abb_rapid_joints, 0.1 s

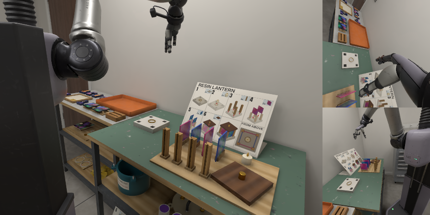R joints 150 -10 -90 111 68 -86 -101, 294 -420 439, 0 0 -100, 100 0 0, 81, tips 13 -11 103, 20 89 104, 5 90 105, -9 34 55. Torso joints 827. Base. Camera -490 -350 438, 95 -6 -31, -5 -100 4
MoveAbsJ [149.7,-10.0,-89.9,111.4,67.7,-85.6,-100.5], vmax, fine, tool0;
g_MoveTo 80.6;
Set_thumb [12.6,-10.6,103.2];
Set_index [19.8,88.9,104.3];
Set_middle [5.2,89.6,105.3];
Set_ring [-8.7,34.2,55.3];
Set_torso [827.2];
Set_base [0.0,0.0,0.0];

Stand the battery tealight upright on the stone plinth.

MoveAbsJ [149.8,-9.5,-90.3,110.7,67.5,-85.7,-100.0], vmax, fine, tool0;
Set_thumb [12.6,-8.0,103.8];
Set_index [19.9,84.9,104.8];
Set_middle [5.3,87.1,105.3];
Set_ring [-8.6,34.2,55.3];
Set_base [0.1,-0.1,0.0];
